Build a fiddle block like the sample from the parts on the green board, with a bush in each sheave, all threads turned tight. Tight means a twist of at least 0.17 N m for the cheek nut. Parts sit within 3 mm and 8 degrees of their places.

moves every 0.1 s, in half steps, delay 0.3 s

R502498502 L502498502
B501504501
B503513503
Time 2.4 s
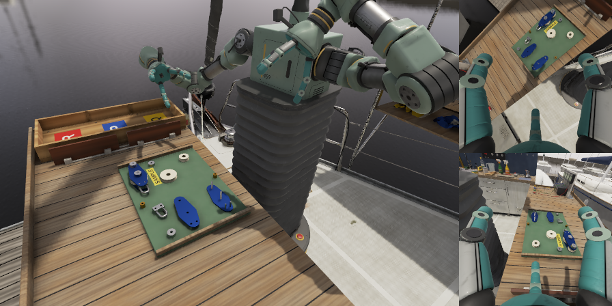C535 R449593487553522418418540458142t500418647i571541647m429541647e463618574 L535555414443580485467493594142t500582647i571459647m429459647e603540372

B506527506
B509541508
B511553511
B512560513
B513565514
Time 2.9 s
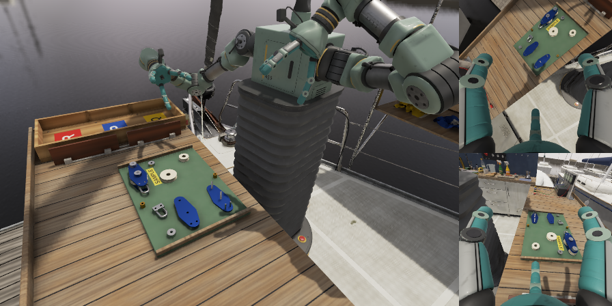C535 R453593479554522419419540457142t500418647i571541647m429541647e467618564 L540555407443581484465494594142t500582647i571459647m429459647e611541364

B513565514
B513563513
R499498506 B512556512
B510547511
B507536509
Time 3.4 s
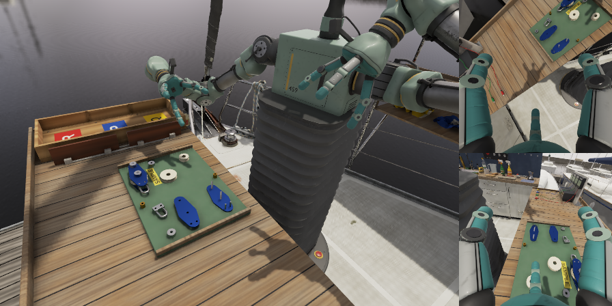C535 R473592445557523421421540454142t500418647i571541647m429541647e482618533 L563555376443581482461493592142t500582647i571459647m429459647e633540339

B505522505
hold
L502494512
hold
hold
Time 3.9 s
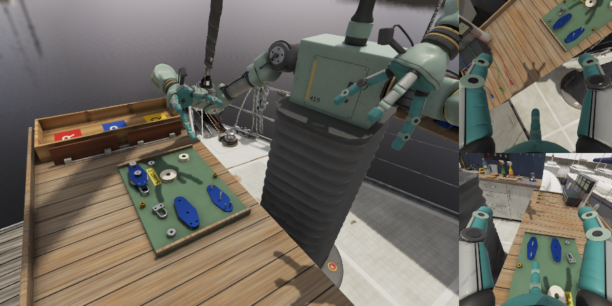C535 R483593427559523423422540452142t500418647i571541647m429541647e489618516 L574556361444581481459493591142t500582647i571459647m429459647e645540326

hold
hold
hold
hold
hold
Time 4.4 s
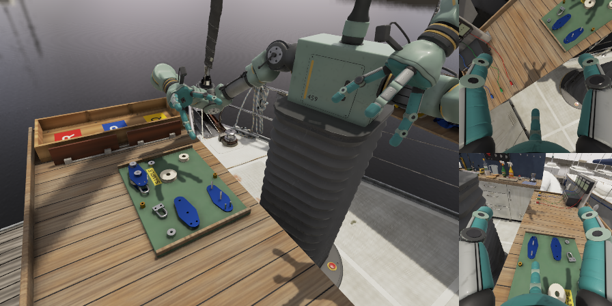C535 R483593429559522423422540452142t500418647i571541647m429541647e489618516 L574555363444581480459493591142t500582647i571459647m429459647e646540327

R507508495507500505500t500502500i499499500m501499500
R516518484514500510500t500510500i492495500m508495500
R526532468525500519500t500512500i490494500m510494500
R532540457534500525500t500511500i491495500m509495500
R536544452541500532500t500507499i491495499m509495499
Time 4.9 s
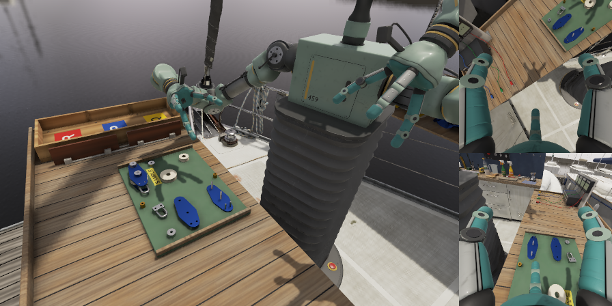C535 R483593429559524423422540452142t500419647i570540647m430540647e489618516 L574555363444581480459494591142t500582647i571459647m429459647e646540327

R536546452546500536500t500506500i491495500m509495500
R534544457548500538500t500505500i491495500m509495500e449450457
R534544459548500538500t500506500i490494500m510494500e450450445
R533542461548502538500t500507500i490494500m510494500e452450432
R533542461548502538500t500508500i490494500m510494500e452448420
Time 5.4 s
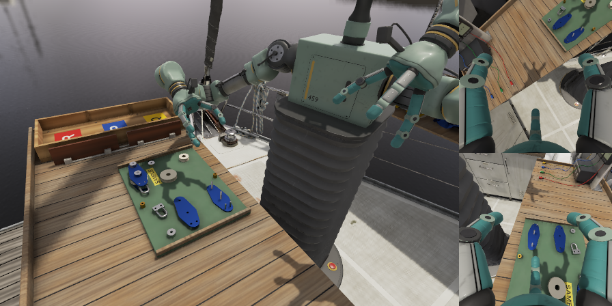C535 R489603420551555434414535462109t500435647i553531647m447531647e481610513 L574555363444581480459493591142t500582647i571459647m429459647e646540327

R531544461548502538500t500508500i490494500m510494500e457450409
R531546461548500538500t500508500i490494500m510494500
R531548461548500538500t500508500i490494500m510494500
R529548461548500538500t500508500i489494500m511494500
R531552461548502538500t500511500i489494500m511494500 L502498502
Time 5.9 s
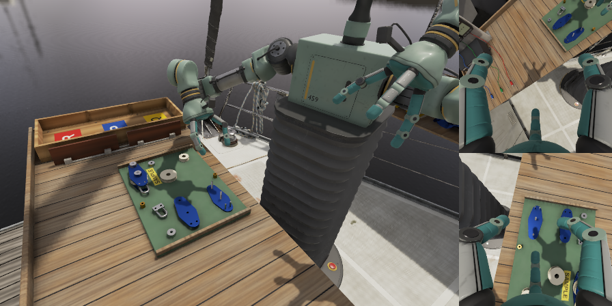C535 R495613412534583456407523472079t500447647i539522647m461522647e473601498 L574555363444581480459494591142t500582647i571459647m429459647e646540327

R530558459548502538500t500512500i489494500m511494500e487440370
R532566459548500538500t500512500i489494500m511494500e493436370
R531572461544500536500t500512500i495497500m505497500e502438374
R526574468532500526500t500512500i495497500m505497500e508458402
R521570475t500512500e511482436
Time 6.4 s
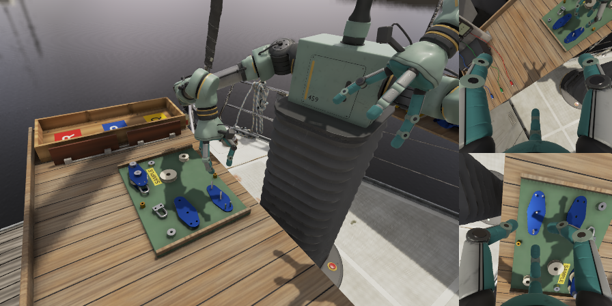C535 R499623406514598483403510477049t500461647i525514647m475514647e469593480 L574555363444581480459494591142t500582647i571459647m429459647e646540327

R516560484t500503499i493496498m507496498e509500466
R511550490t500503500i499500500m501500500
R507532495t500502500
hold
Rt500502500
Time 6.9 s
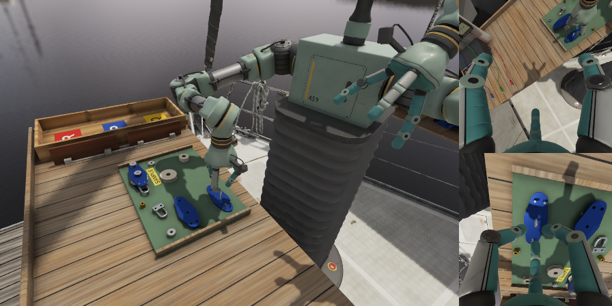C535 R503638400500600500402500478027t500475646i517510646m483510646e470585462 L574555362444581481459493591142t500582647i571459647m429459647e646540327

Ri501500500m499500500
hold
R500498502
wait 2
R501496504
hold
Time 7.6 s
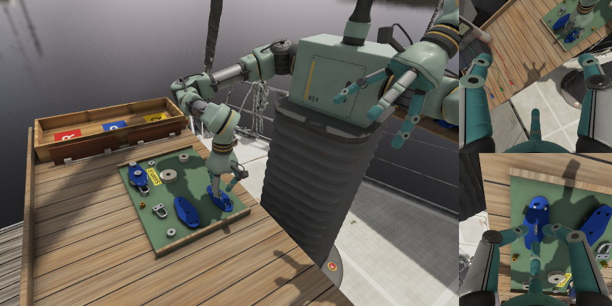C535 R504640399500600500402500478028t500478647i519511647m481511647e471587462 L574555363444581481459493591142t500582647i571459647m429459647e646540327

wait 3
R500500502t500501499i498499499m502499499
R500504500t500505498i493496497m507496497
R500508498t500505500i496498500m504498500
R500512500t500503501
R500514500t500499501i501500501m499500501
R500514502t500505498i492496497m508496497
R502514502t500501500i499500500m501500500
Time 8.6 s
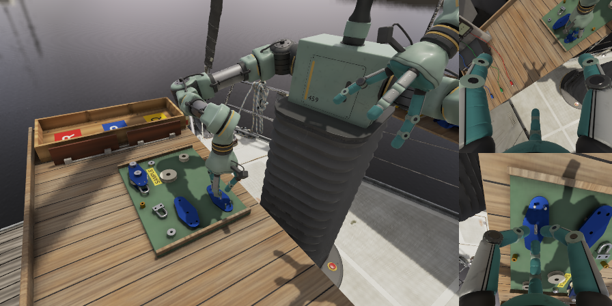C535 R503641399500600500402500478019t500482646i515509646m485509646e471587462 L574555363444581480459493591142t500582647i571459647m429459647e646540327

R502512502
R502510502
Ri502501501m498501501
hold
hold
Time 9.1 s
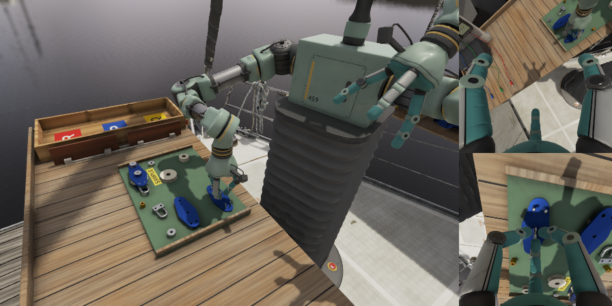C535 R504644399500600500402500478015t500483646i513508646m487508646e471589462 L574555363444581480459493591142t500582647i571459647m429459647e646540327

hold
Rt500505500i496497500m504497500
hold
R501498504500500502500t500505500i495497500m505497500
Rt500505500i495497500m505497500
Rt500505500i495497500m505497500
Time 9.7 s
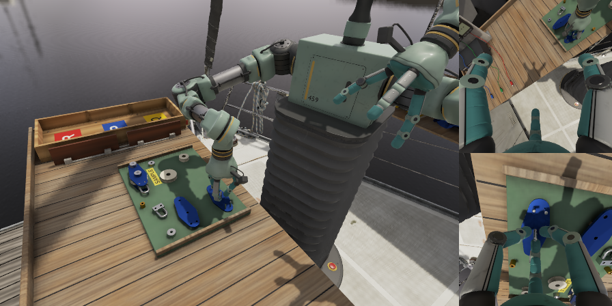C535 R504644399500600500402500478014t500485647i513508647m487508647e471589462 L574555363444581480459493591142t500582647i571459647m429459647e646540327

R500496502t500505500i495497500m505497500
Rt500501500i498499499m502499499
Rt500505497i492495495m508496495
Rt500510494i486492490m514492490
Rt500513492i483490488m517490488
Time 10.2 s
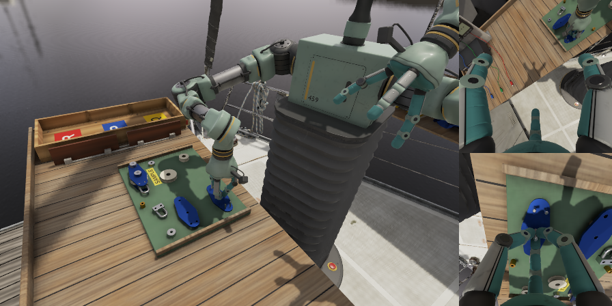C535 R504644399499600500402499478002t500491648i508505648m492504648e471589462 L574555363444581480459493591142t500582647i571459647m429459647e646540327

R498496502m516491489
R489484508
R472472518
R444472532
R420480546
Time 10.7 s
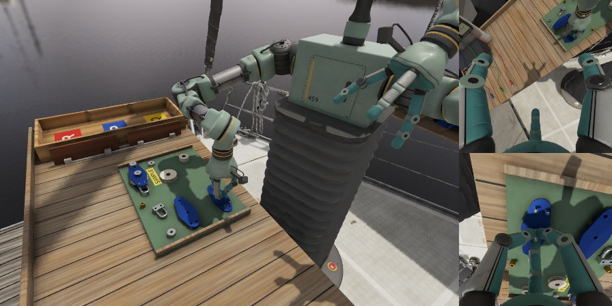C535 R503644399499600500402499478000t500492646i507504647m493504646e471589462 L574555363444581481459493591142t500582647i571459647m429459647e646540327

R418498546
R431510540
R457512524
hold
hold
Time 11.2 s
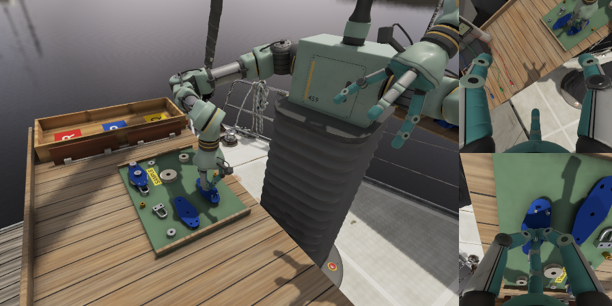C535 R492641405499600500402499478000t500492646i507504647m493504646e468585470 L574555363444581481459493591142t500582647i571459647m429459647e646540327

hold
hold
hold
hold
R503502504
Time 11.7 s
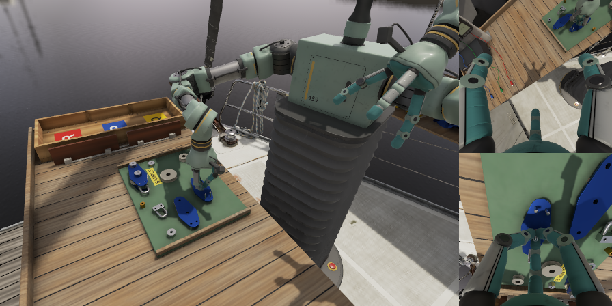C535 R488643407499600500402499478000t500492646i507504647m493504646e467585475 L574555363444581480459493591142t500582647i571459647m429459647e646540327

R502506502e506514497
R502508502
hold
hold
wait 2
R500498502500502500500t500509495i488493492m511493492
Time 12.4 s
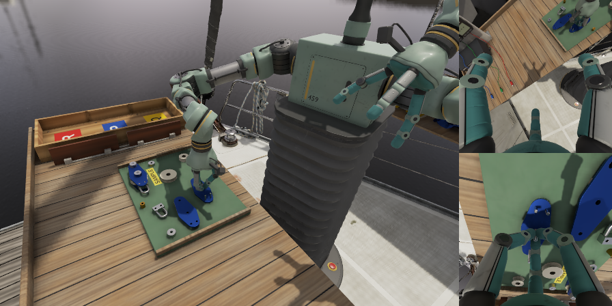C535 R488644407499600500402500478000t500492646i507504647m493504646e468586475 L574555363444581480459493591142t500582647i571459647m429459647e646540327

Rt500503499i496497498m504498498
R502496502t500499500i501500500m499500500
R502492502500500500500t500498500i502501500m498501500
R502478502500498500500t500497500i503502500m497502500
R500460502t500496499i503502499m497502499
R500440502500500500500t500489500i509506500m490506500
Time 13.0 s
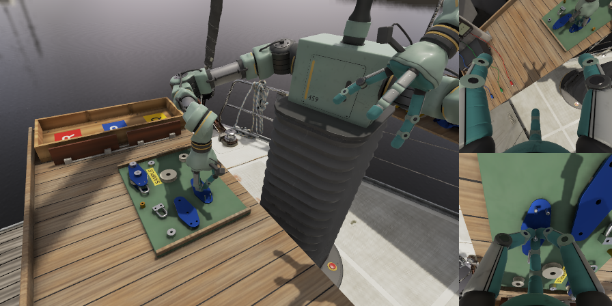C535 R488645407499600500402500479002t500491647i508504647m492504647e468586475 L574555363444581480459493591142t500582647i571459647m429459647e646540327

R503428508500506500500t500491500m491505500
R514424530500524500500i507504500
R526430557500544500500
R541456587500564500500
R549492604500574498500e501530575
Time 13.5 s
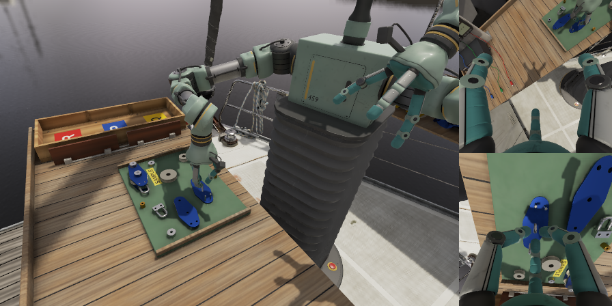C535 R488636408499600500402499479023t500480646i516510647m483509646e466580475 L574555363444581480459493591142t500582647i571459647m429459647e646540327

R544536597500574498500e511556573
R535568576500566498500e517570564
R521578547500550500500e520564544
R512570525500532500500e518552526
R506544511
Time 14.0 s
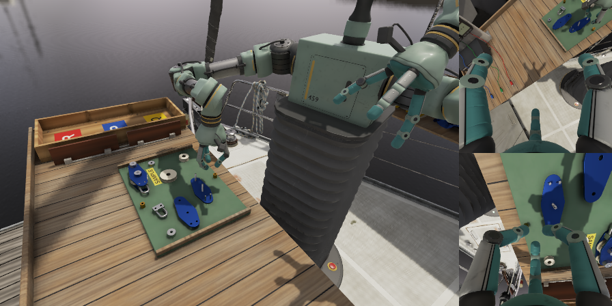C535 R495632423500600500402500520026t500479646i519511646m481510646e466585487 L574555363444580481459493591142t500582647i571459647m429459647e646540327

R503524504
hold
R502500502
R502498502
hold
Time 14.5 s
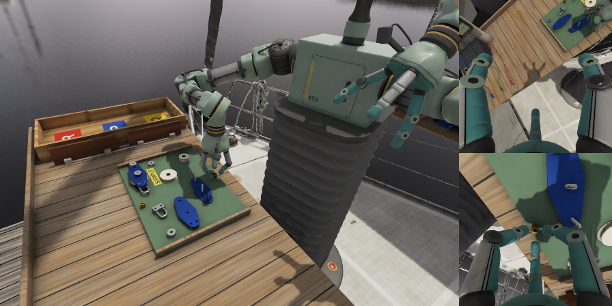C535 R497643427500600500407500538026t500479646i519511646m481510646e468592491 L574555363444581481459493591142t500582647i571459647m429459647e646540327

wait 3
R502496500
hold
hold
R502498502
hold
hold
R502500502
R501504504
R501510504
R501512504
R500514502
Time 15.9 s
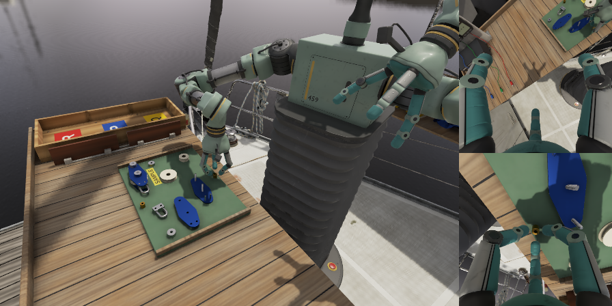C535 R498643427500600500407500538026t500479646i519511646m481510646e468592491 L574555363444581480459493591142t500582647i571459647m429459647e646540327

R500514502
R500514502
R502514502
hold
hold
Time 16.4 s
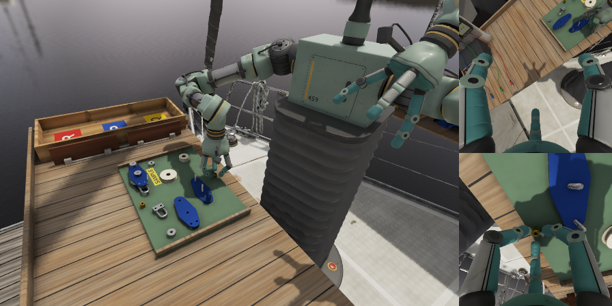C535 R497646427500600500407500538026t500479646i519511646m481510646e469593491 L574555363444581480459493591142t500582647i571459647m429459647e646540327

hold
hold
Rt500503500i498498500m503499500
R500498500502500500500t500505500i496498500m504498500
Ri496498500
Rt500505500i496498500m504498500
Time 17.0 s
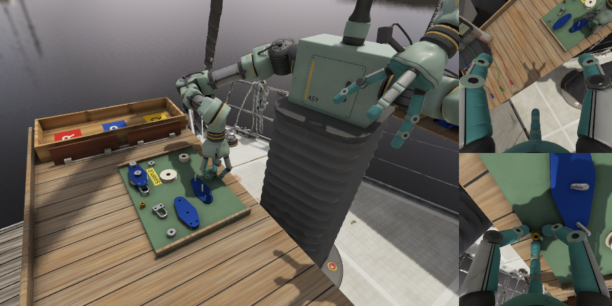C535 R498648427500600500407500538026t500480646i518511646m482510646e469594492 L574555363444581480459493591142t500582647i571459647m429459647e646540327

Rt500505500i496498500m504498500
Ri496498500m504498500
Rt500502499i498498499m502498499
Rt500505497i492495496m508495496
Rt500509495i488493493m512493493
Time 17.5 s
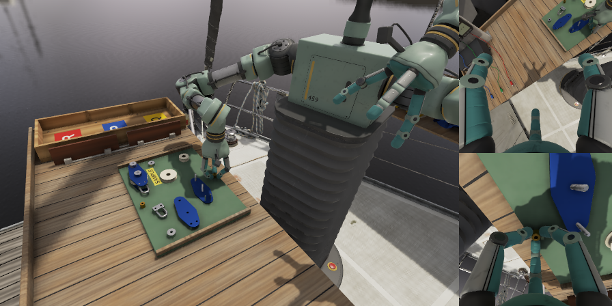C535 R497648427500600501407500538013t500487647i513508647m487508647e469594491 L574555363444581480459493591142t500582647i571459647m429459647e646540327

Rt500510495i487493493m513493493
hold
hold
R500476502m513493493
R499450496
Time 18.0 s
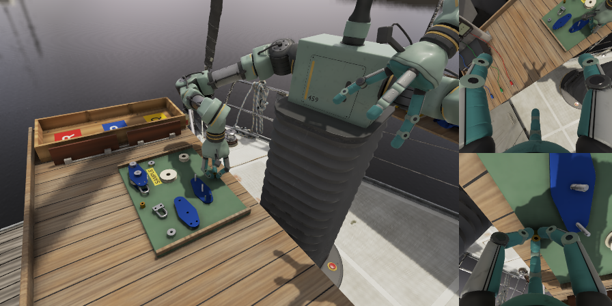C535 R497648427500600501407500538009t500488645i511506646m488507646e469594491 L574555363444581480459493591142t500582647i571459647m429459647e646540327

R488418473m513493492
R476402447
R461422413
R452456392
R456498403
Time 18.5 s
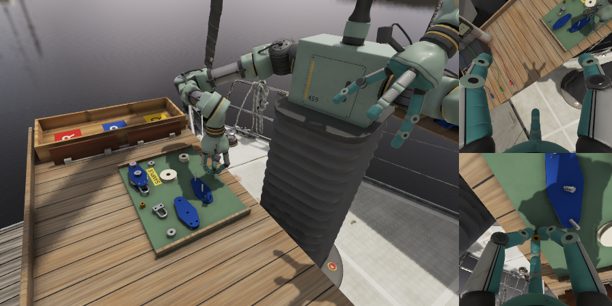C535 R496639424500600501407500538009t500488645i511506646m489507646e467589488 L574555363444581480459493591142t500582647i571459647m429459647e646540327

R467524428
R482528462m513492492
R492518485t500510495i487493492m514492492
hold
hold
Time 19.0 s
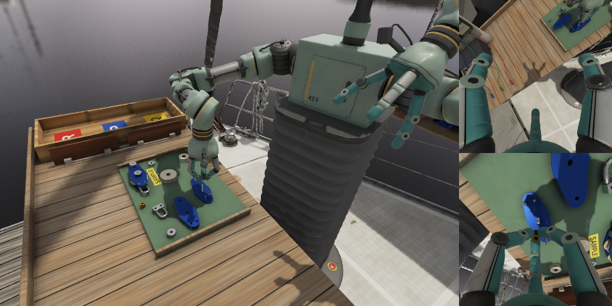C535 R488637408501600501407500538009t500488645i511506646m489506646e467585474 L574555362444581481459493591142t500582647i571459647m429459647e646540327

hold
hold
hold
R502500500
R504502499502500500500
R504504499
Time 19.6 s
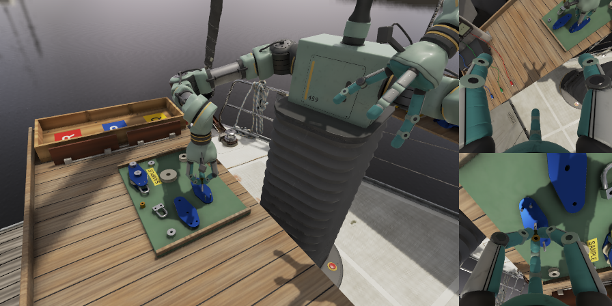C535 R488638407500600501407500538009t500488645i511506645m489506646e467586474 L574555363444581480459493591142t500582647i571459647m429459647e646540327

R504504499
R502504500
R502504500i487494493
R500504502
R500506502
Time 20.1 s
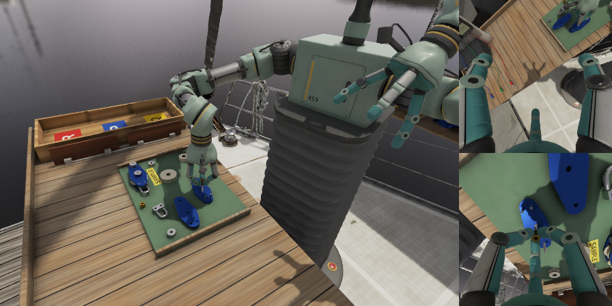C535 R488639407500600502407500538009t500488645i511506645m489506646e468586473 L574555363444581480459493591142t500582647i571459647m429459647e646540327

R500510502i486494492m515491491
R500514502
R500498502
hold
hold
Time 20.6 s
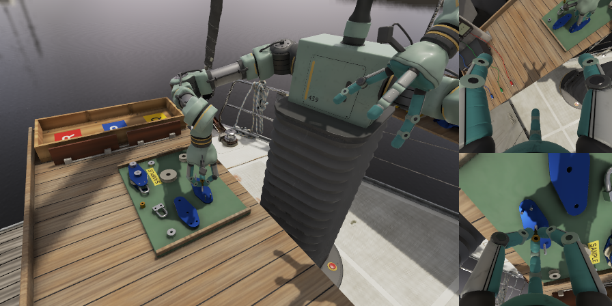C535 R488639407500600502407500538008t500488645i511506645m489506646e468587473 L574555363444580480459493591142t500582647i571459647m429459647e646540327

hold
hold
hold
Ri487495493m514492491
Rt500509496i489496495m513493493
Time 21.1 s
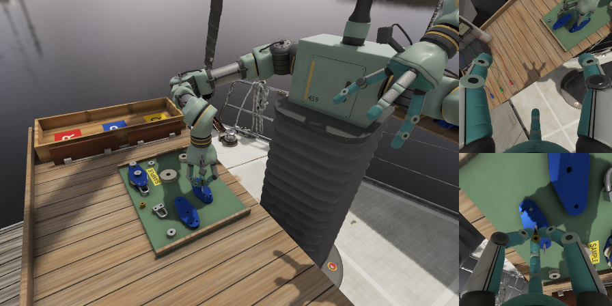C535 R488639406500600502407500538009t500488645i511506645m488506646e468586473 L574555363444581481459493591142t500582647i571459647m429459647e646540327

hold
R502500502i489495494m513493492
R504500501t500510495i487494493m514492491
R505500503i486493492m515491490
R505500505
